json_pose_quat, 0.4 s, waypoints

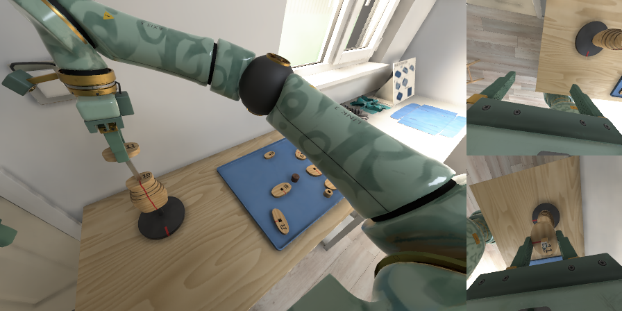R 536 53 305, -1 12 -99, 100 9 0, 47. L 414 256 298, 0 0 -100, 0 -100 0, 110. Base. Head -28 42. Camera 194 -39 518, 66 -35 -67, -47 -88 0
{"right": {"position": [0.536, 0.053, 0.305], "rotation": [0.044, -0.673, -0.738, -0.039], "gripper": 0.047}, "left": {"position": [0.414, 0.256, 0.298], "rotation": [0.000, 1.000, 0.000, 0.000], "gripper": 0.110}, "base": [0.000, 0.000, 0.000], "head": [-0.490, 0.731]}

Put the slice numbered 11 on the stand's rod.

{"right": {"position": [0.535, 0.051, 0.272], "rotation": [0.148, -0.661, -0.723, -0.135], "gripper": 0.045}}
